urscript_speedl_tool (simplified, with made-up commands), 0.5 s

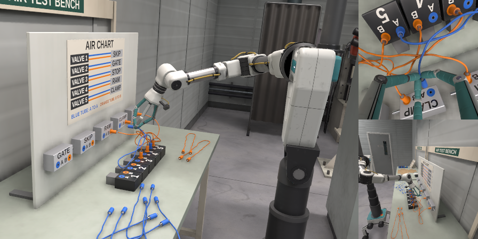R -164 464 1535, -44 89 11, -82 -35 -44, 2, tips 0 -2 199, 9 8 199, -8 4 198. Base. Camera 607, 2 26 97, 100 -7 0

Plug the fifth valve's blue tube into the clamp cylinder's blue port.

speedl(in_tool([-0.002, 0.002, 0.004, 0.00, -0.01, 0.00]), a=5)
rq_move(255)
set_thumb([0.000, 0.000, 0.000])
set_index([0.000, 0.000, 0.000])
set_middle([0.000, 0.000, 0.000])
set_base([0.000, 0.000, 0.000])
